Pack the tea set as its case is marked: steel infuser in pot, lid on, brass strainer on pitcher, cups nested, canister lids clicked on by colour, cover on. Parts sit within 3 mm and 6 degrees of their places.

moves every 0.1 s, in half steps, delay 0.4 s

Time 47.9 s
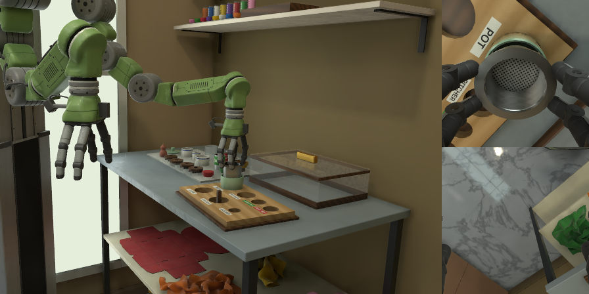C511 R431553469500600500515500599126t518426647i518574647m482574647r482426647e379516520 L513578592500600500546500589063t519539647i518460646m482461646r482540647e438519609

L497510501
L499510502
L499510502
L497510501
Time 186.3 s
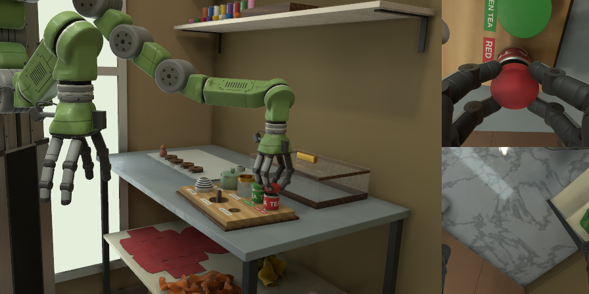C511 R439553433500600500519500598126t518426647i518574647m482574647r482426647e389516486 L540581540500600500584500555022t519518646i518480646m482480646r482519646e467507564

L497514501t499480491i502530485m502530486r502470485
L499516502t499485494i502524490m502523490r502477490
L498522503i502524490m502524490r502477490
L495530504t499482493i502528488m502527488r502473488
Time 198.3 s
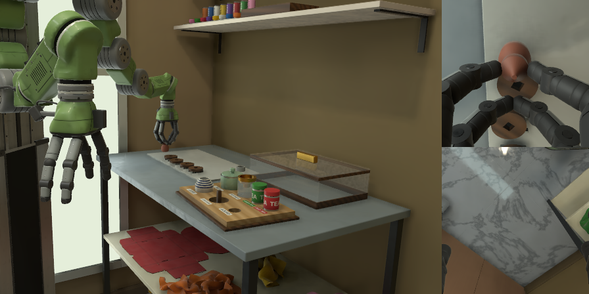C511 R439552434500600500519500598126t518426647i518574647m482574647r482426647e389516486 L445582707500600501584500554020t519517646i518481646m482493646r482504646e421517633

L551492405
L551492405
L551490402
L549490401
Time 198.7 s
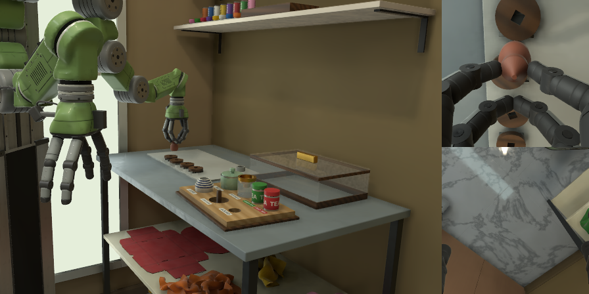C511 R439553433500600500519500598126t518426647i518574647m482574647r482426647e389516486 L459578686500600501584500554020t519517646i518481646m482493646r482504646e423523616

L547492404
L545492403
L543490402
L542492401
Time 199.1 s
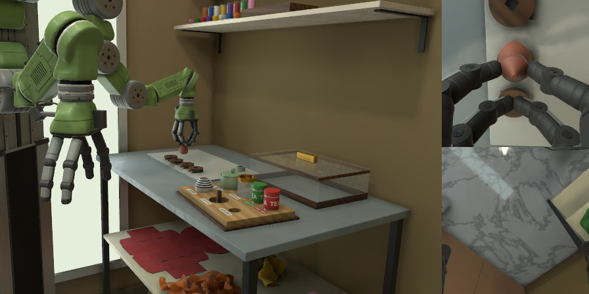C511 R439552433500600500519500598126t518426647i518574647m482574647r482426647e389516486 L469576668500600501584500554020t519517646i518481646m482493646r482504646e423526607

L542492401
L539490402
L537490401
L538490399
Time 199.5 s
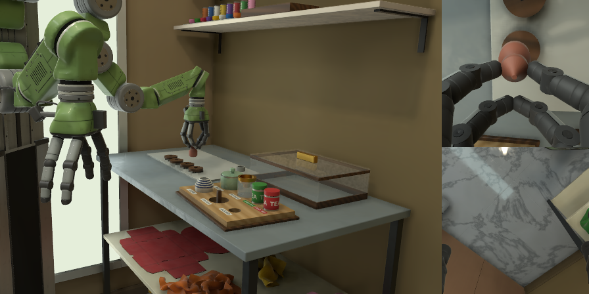C511 R439553433500600500519500598126t518426647i518574647m482574647r482426647e389516486 L481574645500600501584500554020t519517646i518481646m482493646r482504646e422527597

L536490400
L536490400
L534490399
L531490399
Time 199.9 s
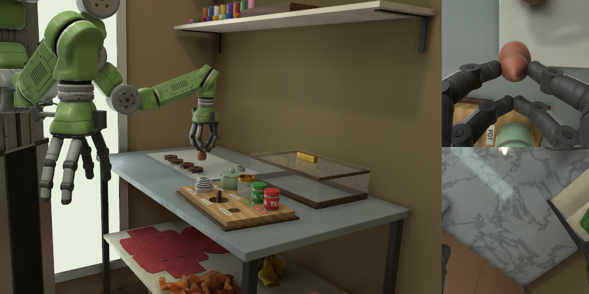C511 R439553433500600500519500598126t518426647i518574647m482574647r482426647e389516486 L490573626500600501584500554020t519517646i518481646m482493646r482504646e422528593

L529492398
L528492397
L526490396
L526490396
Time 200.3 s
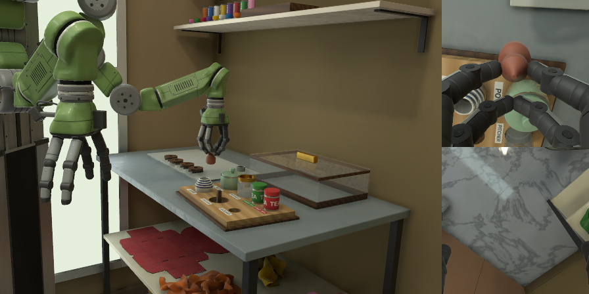C511 R439553433500600500519500598126t518426647i518574647m482574647r482426647e389516486 L499571602500600501584500554020t519517646i518481646m482493646r482504646e426528588

L525490398
L523490397
L522490396
L519494397
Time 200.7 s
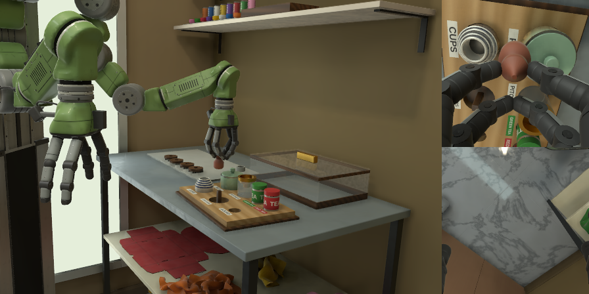C511 R439553433500600500519500598126t518426647i518574647m482574647r482426647e389516486 L506569579500600501584500554020t519517646i518481646m482493646r482504646e433527582

L518500398
L518512398
L515526403
L511550425
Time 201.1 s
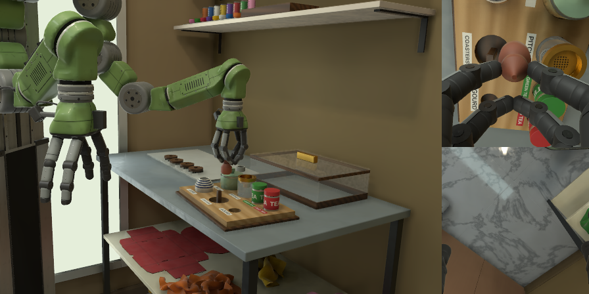C511 R439553433500600500519500598126t518426647i518574647m482574647r482426647e389516486 L512568557500600501584500554020t519517646i518481646m482493646r482504646e441524574

L508566449
L503560476
L499544494
L498522503
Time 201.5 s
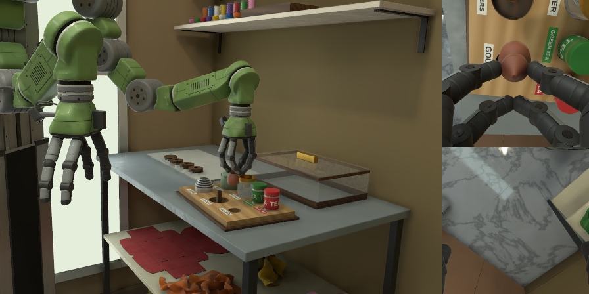C511 R439553433500600500519500598126t518426647i518574647m482574647r482426647e389516486 L515571537499600501584500554020t519517646i518481646m482493646r482504646e446522567

L497506505
hold
hold
hold
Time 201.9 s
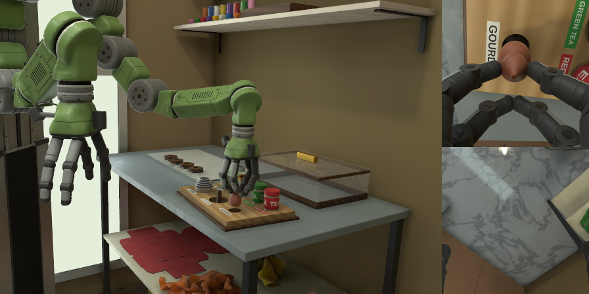C511 R439553433500600500519500598126t518426647i518574647m482574647r482426647e389516486 L517584530499600501584500554020t519517646i518481646m482493646r482504646e448522564

hold
L501498503
L500498504
hold
hold
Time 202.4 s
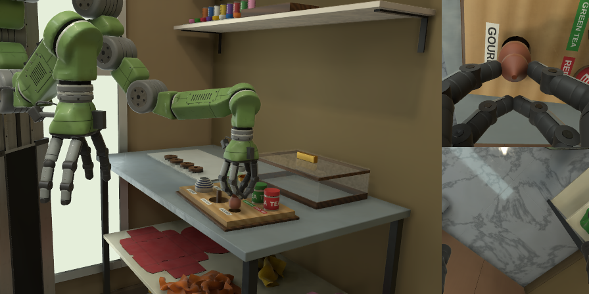C511 R439553433500600500519500598126t518426647i518574647m482574647r482426647e389516486 L517584530500600500584500554020t519517646i518481646m482493646r482504646e447523564

hold
L499500502
L499504502
L497506501
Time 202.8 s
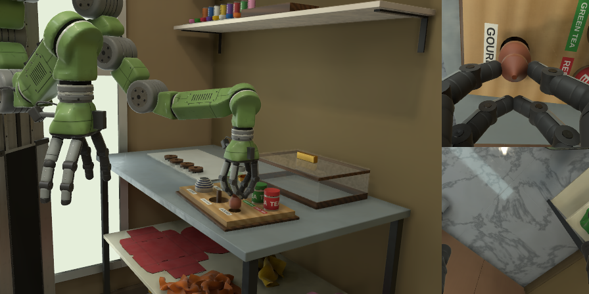C511 R439553433500600500519500598126t518426647i518574647m482574647r482426647e389516486 L517584530500600500584500554020t519517646i518481646m482493646r482504646e447523564

L497508501
L499508502
L498508503
L499508502
L499508502
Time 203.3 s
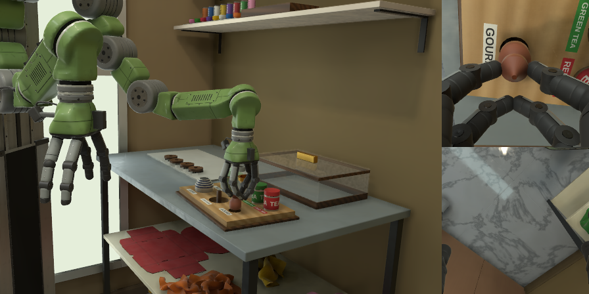C511 R439553433500600500519500598126t518426647i518574647m482574647r482426647e389516486 L517585530500600500584500554020t519517646i518481646m482493646r482504646e447523564

L499506502
L497508501
L497510501
L499510502
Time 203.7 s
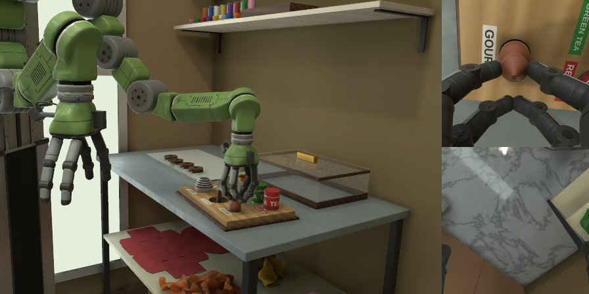C511 R439553433500600500519500598126t518426647i518574647m482574647r482426647e389516486 L517588530500600500584500554020t519517646i518481646m482493646r482504646e447523564

L498506503
hold
hold
hold
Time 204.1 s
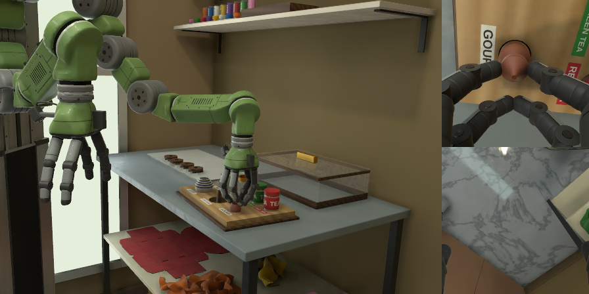C511 R439553433500600500519500598126t518426647i518574647m482574647r482426647e389516486 L517590530500600500584500554020t519517646i518481646m482493646r482504646e447523564

Lt500496498i500507498m500507497r500493497
Lt500500501i500501500m500501500r500499500
Lt500501500i500499500m500499500r500501500
Lt500501500i500498500m500498500r500502500
Lt500502499i500498499m500498499r500502499
Lt500503500i500497500m500498500r500503500
Lt500508500i500492500m500487500r500513500
Lt500508500i500492500m500484500r500518500
Lt500504500i500495500m500487500r500516500
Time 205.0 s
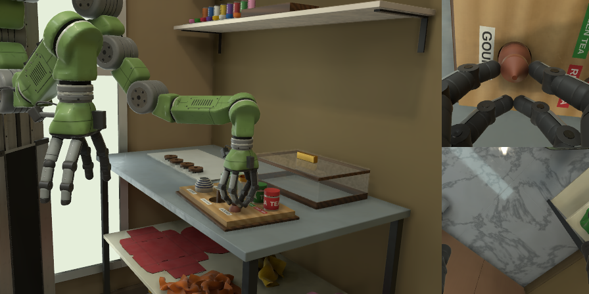C511 R439553433500600500519500598126t518426647i518574647m482574647r482426647e389516486 L517590531500600500584500554025t519519647i518479646m482491646r482506646e447523564

Li500499500
L499490502i500502500
L499474502i500503500
L496452514500502500500
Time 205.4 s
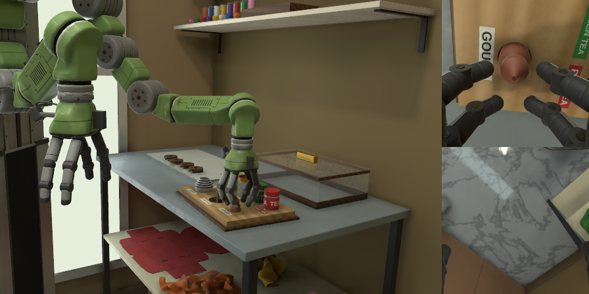C511 R439553433500600500519500598126t518426647i518574647m482574647r482426647e389516486 L517591531500600500584500554040t519527647i518471646m482477646r482522646e447523564

L492430535500504500500
L489432564500508500500t500506500i500494500m500493500r500506500
L486452592500510500500t500510500i500489500m500489500r500511500
L482476609501512503500
